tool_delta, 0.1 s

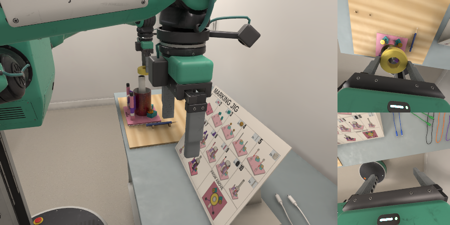R 20 195 341, 0 100 0, 27 0 -96, 110. L -97 316 1103, 0 100 0, 27 0 -96, 78. Base. Camera 579, 1 44 90, 100 -2 0

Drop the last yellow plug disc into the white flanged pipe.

R499499499500500500500 L485486502500500500492 B500500500
